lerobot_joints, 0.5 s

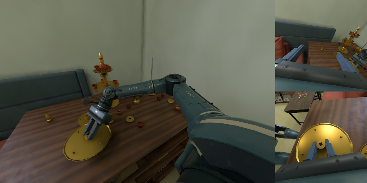R joints 92 43 -101 97 -46 56 -67, 444 -55 76, -18 71 -69, 97 23 -1, 27. L joints 25 119 -13 124 -50 14 -10, 469 313 336, 86 -42 -29, -44 -90 0, 110. Torso joints 265. Base. Head -39 29. Camera 101 -57 440, 68 -55 -48, -63 -78 0
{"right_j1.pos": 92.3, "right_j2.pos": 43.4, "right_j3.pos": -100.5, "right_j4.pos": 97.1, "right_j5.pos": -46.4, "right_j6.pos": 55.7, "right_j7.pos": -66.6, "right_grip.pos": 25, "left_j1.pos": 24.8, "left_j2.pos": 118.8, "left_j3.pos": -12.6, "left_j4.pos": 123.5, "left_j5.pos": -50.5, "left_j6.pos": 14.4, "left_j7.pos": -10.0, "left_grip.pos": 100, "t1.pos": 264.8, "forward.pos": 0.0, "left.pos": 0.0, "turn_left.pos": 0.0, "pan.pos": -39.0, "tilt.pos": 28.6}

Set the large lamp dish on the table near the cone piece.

{"right_j1.pos": 87.5, "right_j2.pos": 33.3, "right_j3.pos": -100.1, "right_j4.pos": 89.8, "right_j5.pos": -47.9, "right_j6.pos": 54.1, "right_j7.pos": -69.1, "right_grip.pos": 0, "left_j1.pos": 25.1, "left_j2.pos": 118.8, "left_j3.pos": -12.8, "left_j4.pos": 123.6, "left_j5.pos": -50.4, "left_j6.pos": 14.5, "left_j7.pos": -10.1, "left_grip.pos": 100, "t1.pos": 265.3, "forward.pos": 0.0, "left.pos": 0.0, "turn_left.pos": 0.0, "pan.pos": -39.2, "tilt.pos": 28.6}
